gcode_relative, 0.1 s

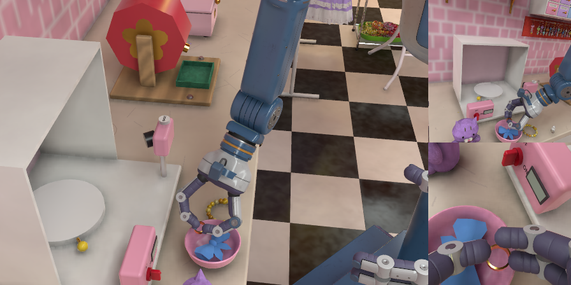R 617 -139 900, 65 14 -74, 43 -88 21, 8, tips 0 -16 130, 12 4 130, -12 14 131. L 583 176 1183, 30 -95 -6, -95 -31 8, 126, tips 0 75 145, 12 -74 147, -12 -74 147. Camera 962 348 1592, -48 -61 -64, -79 61 1

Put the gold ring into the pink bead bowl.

T1 G91 G1 X0.8 Y0.3 Z-1.2 A0.0 B0.0 C0.0 S0.0
